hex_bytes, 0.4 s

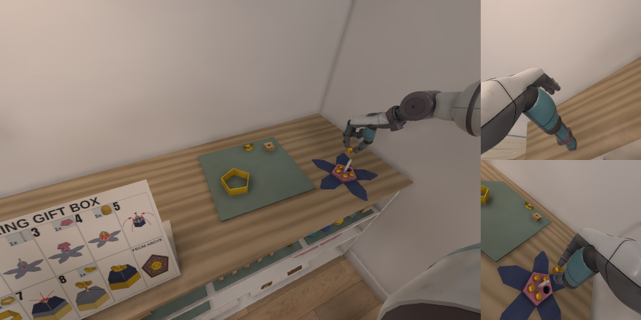R 436 504 601, 0 100 0, -53 0 85, 7, tips 22 38 153, 24 76 155, 9 56 78. L -585 268 322, 0 100 0, 41 0 -91, 119, tips 22 14 152, 30 -130 154, 6 -130 154. Base. Head -24 44. Camera 1465, 0 69 72, 100 0 0

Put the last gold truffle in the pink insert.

71B73BADF800800800FFF800800800800800800800800800800800800800800800000800800800800800800800800800800800800800800
